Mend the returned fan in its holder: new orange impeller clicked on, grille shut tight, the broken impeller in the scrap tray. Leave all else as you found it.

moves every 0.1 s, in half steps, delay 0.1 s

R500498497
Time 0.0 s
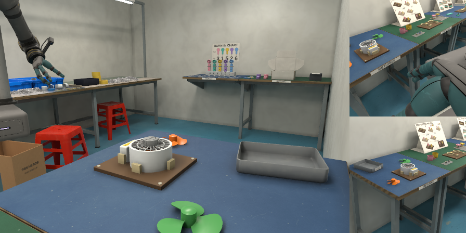C513 R388520492573568502493511401081t513490603i518589604m503590605e363447451

B502503503
B506512510
B512524519
B518535528
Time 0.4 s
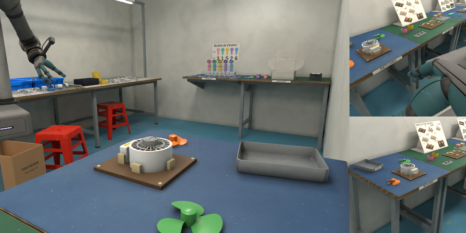C513 R390519494574568504495511401081t513490603i518589604m503590605e365447452

B522544536
B525551542
B527555545
B528557546
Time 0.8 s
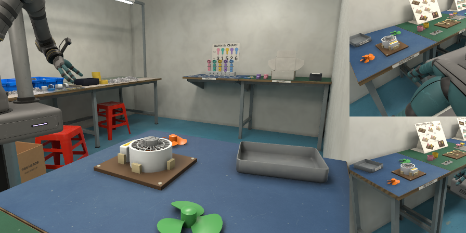C513 R406519507573568512506511401081t513490603i518589604m503590605e383446462

B527556546
B525553543
B523546537
B519537530
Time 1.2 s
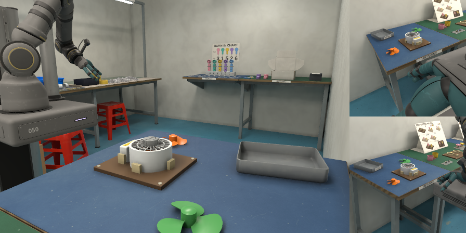C513 R421520525570568521519511402081t513490603i518589604m503590605e405447477

B513526522
B507514512
hold
hold
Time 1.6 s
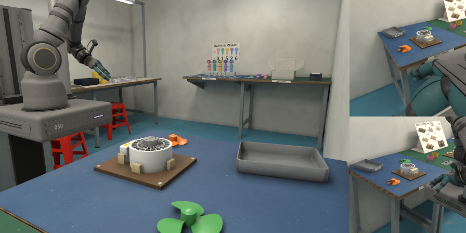C513 R427519533569568525524511404081t513490603i518589604m503590605e416446486

hold
hold
hold
hold
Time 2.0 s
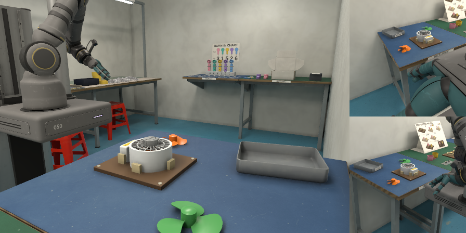C513 R427519533569568525524511404081t513490603i518589604m504590605e416447486

Ri501500500m501500500
Ri502500500
Rm502500500
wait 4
R506500480510508490500t500502501i500495501m500497500
R511502462520518481500t500508501i500489501m500492500e499494487
R521506437535532467500t500512501i500486501m500488500e512496483
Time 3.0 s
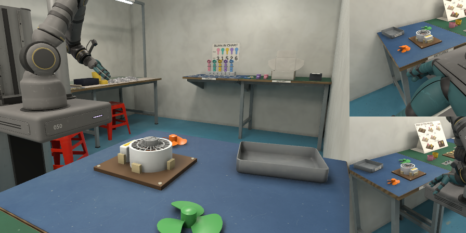C513 R427520532571566525522513403081t513490604i520585605m505588605e416446486

R527508423545542460500t500511501i500489500m500488500e529504481
R530510415552550456500t500509500i500491500m500488500e542510483
R533510412557552455500t500505499i500496500m500495500e540510479
R533508415558554457500t500503498i500497500m500495500e530504477
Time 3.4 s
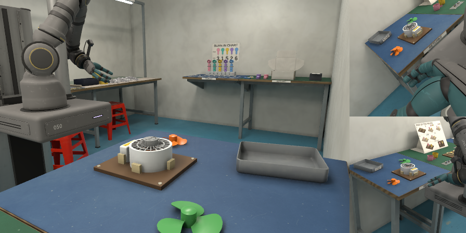C513 R432520520588542520505534406055t513504606i520571606m505573605e419446483

R533508418559556458500t500497500i500499500m500499500e511494473
R531508422559556458500t500509500i500493499m500492499e495488474
R529508423558558460500t500502500i500499500m500498500
R529508426558560460500
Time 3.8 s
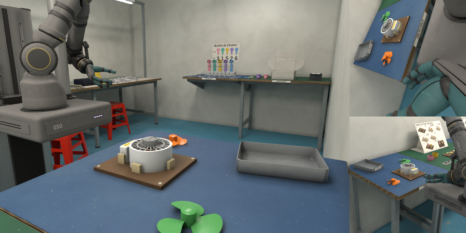C513 R437521506599515501491563423047t513508605i520566605m505568605e422446479

R531506430557560461500t500504499i500499500m500499500
R529506434555560459500t500502500i500501500m500501500
R529504437554562461500t500501500
R529504440552562459500m500501500
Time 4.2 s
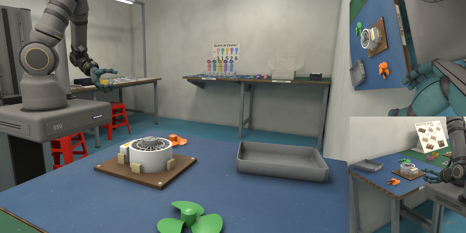C513 R442522494595497469487586451045t513511605i520567605m505568605e418443474

R530504442552562459500
R530504444550562456500
R529502446550564456500
R530502447547564456500
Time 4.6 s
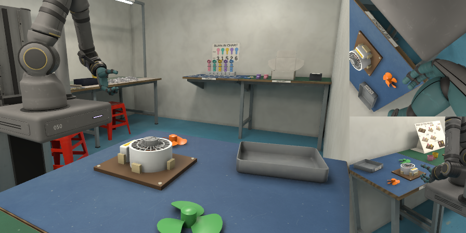C513 R446522484577490436497598482046t513510605i520568605m505569605e415441471

R530500447545564455500
R530500447541564453500
R530500447540564452500
R530500447538564450500
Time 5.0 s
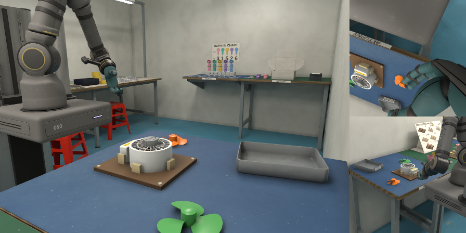C513 R450522475546493411521598503046t513510605i520568605m505569605e412440468

R530498447538566450500
R530498447537566449500
R529498446536566447500
R530498444532564446500
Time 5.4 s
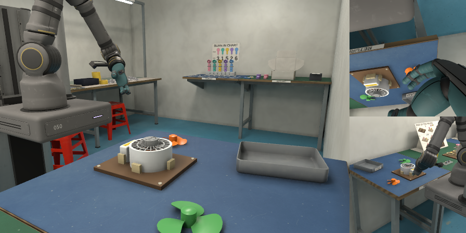C513 R454523466510506401550586510046t513510605i520568605m505569605e410439465

R529496443529564446500
R529496443527564444500
R527496442527566444500
R527496442526566443500
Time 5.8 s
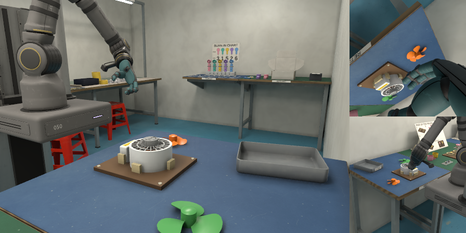C513 R457523457478524406576565499046t513510605i520568605m505569605e408438463

R526496440523566443500
R526496440520566443500
R525496439520566443500
R525496436519566441500
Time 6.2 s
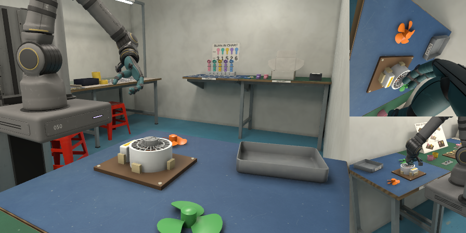C513 R461523448456547423588540474046t513510605i520568605m505569605e407437461

R525498436516566441500
R523498434516566441500
R522498436513566441500
R521496434513566441500
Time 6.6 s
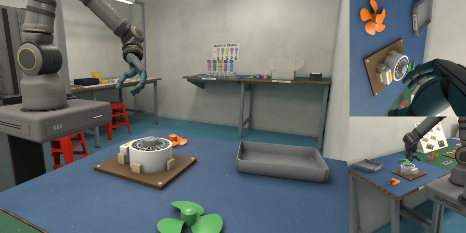C513 R465524439451569447581515444046t513510605i520568605m505569605e406437459

R521496434510566441500
R519498433510566441500
R519498433509568439500
R521500431506568439500
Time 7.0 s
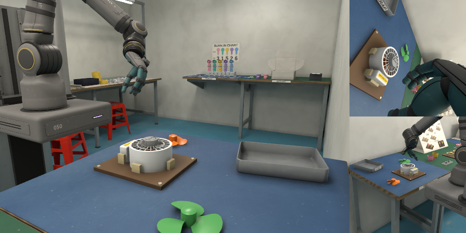C513 R468524429461587469556496417046t513510605i520568605m505569605e406437457

R521500431506568439500
R521500431505568441500
R519502430505568441500
R518502431503568439500
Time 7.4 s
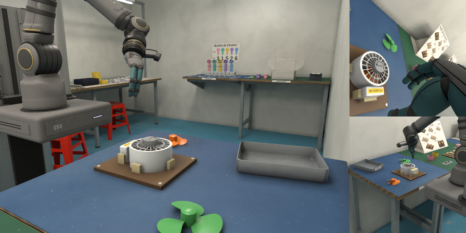C513 R472524419484597484517487402046t513510605i520568605m505569605e407438455

R518502434502564443500
R513502452500546459500
hold
hold
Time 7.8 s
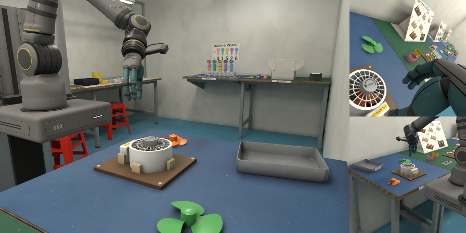C513 R476525409508599486481488403046t513510605i520568605m505569605e410438453

R500500497500502497500
hold
hold
R508500476501520480500
R514502457501540463500
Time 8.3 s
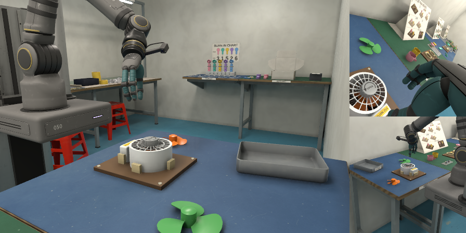C513 R476525409510599486479488403046t513510605i520568605m505569605e410438452

R514502448501548458500
R511502457500542465500
R507502472499526476500
hold
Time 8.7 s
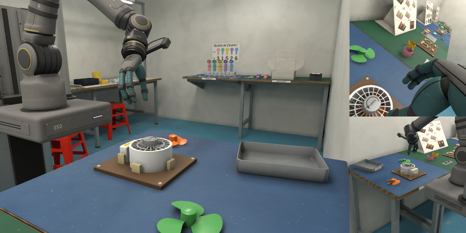C513 R479525402525595483456495410046t513510605i520568605m505569605e412439450

hold
hold
hold
R509520495507500510500
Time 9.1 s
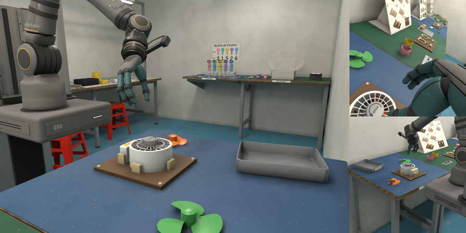C513 R479525400530594481451497413046t513510605i520568605m505569605e413439450

R520544489515500522500
R532570481523500533500
R538582479526498539500e591558437
R536580480524498538500
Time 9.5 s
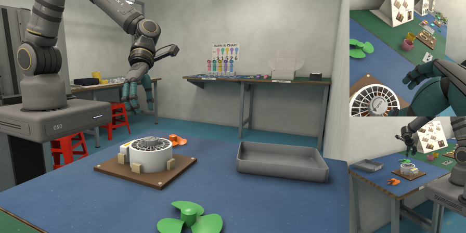C513 R482533399518598488451498413046t513510605i520568605m505569605e419443446

R529570484522498532500
R517546489515498522500
hold
R503508497503500503500
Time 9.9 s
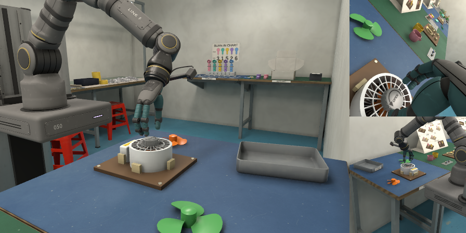C513 R486543397500600500452500412046t513510605i520568605m505569605e432452437

hold
hold
hold
R499508499
R499518499
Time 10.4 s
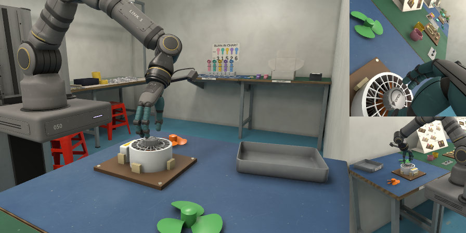C513 R486544397500600500452500412046t513510605i520568605m505569605e433453437

R499524499
R499524499
R497518497
hold
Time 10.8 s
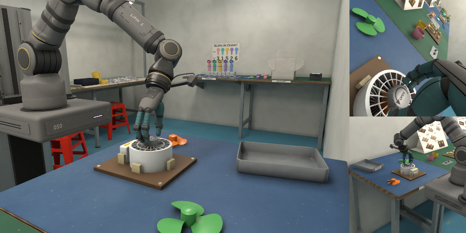C513 R486547397500600500452500412046t513510605i520568605m505569605e434455436

hold
Rt500503500i500497500m500497500
Rt500505500i500495500m500495500
Rt500505500m500495500
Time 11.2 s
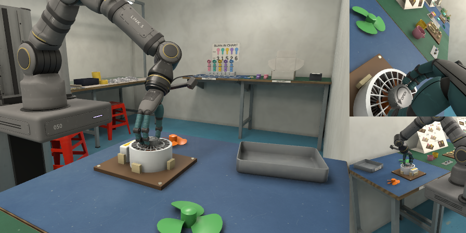C513 R486548397500600500452500412044t513511605i520567605m505567605e435455436

Rt500505500i500495500m500495500
Rt500504500i500495500m500495500
Rt500504500i500495500m500501500
Rt500504500i500499500m500501500
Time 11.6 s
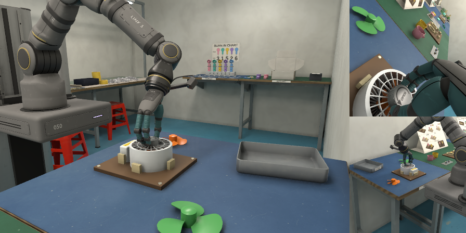C513 R486548397500600500452500412033t513517605i520562606m505562605e435455436

Rt500501500i500499500m500499500
Rt500508498i500494499m500494499
R500500500t501516496i499490498m500490498
Rt502521494i499487497m499489497
Rt501513497i499491498m500493498
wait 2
R500500500500482500500t501516495i498490497m499491497
R500498500500462500500t501519495i498489497m499490497
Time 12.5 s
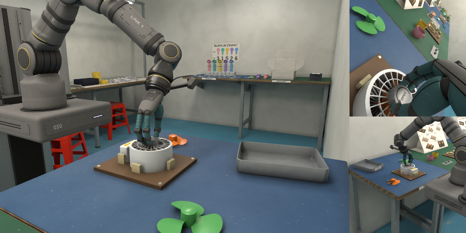C513 R486548397500600500452500412029t513519604i520560606m506561605e435455436

R500498500500434500500t501520494
R500498500500412500500i499488497m500490497
R501498499501396499500t499520494
R503498500501390499500t497520494m501492497
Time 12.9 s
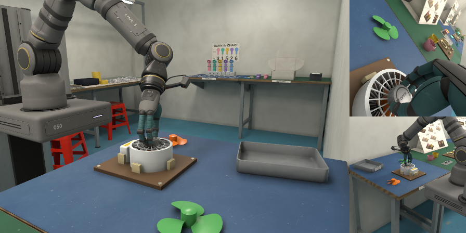C513 R486548397500600500480500402028t516520604i519560605m504560605e430451438

R503498500501388499500
R500498500500388500500
R500498500500388500500
R499498499500390500500
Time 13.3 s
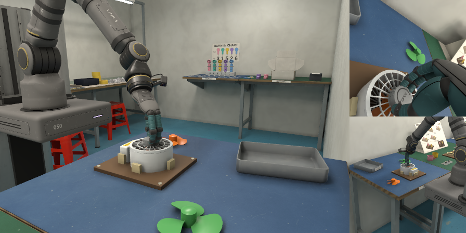C513 R486548397500600500541500409028t512519604i520559605m505560605e422445439

R499498499501390499500
R499498499501390499500
R499498499501390499500
R500498497500388500500t502521494i499491498
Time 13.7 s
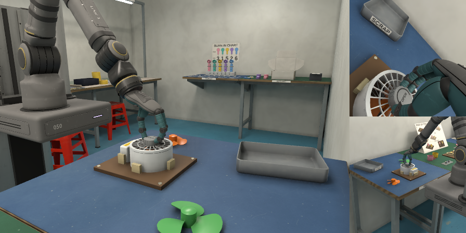C513 R486548397500600500587500450028t512519604i520558605m505560605e417444437

R500498497500388500500
R501498499500388500500
R501500499501390499500
R503500497501390499500
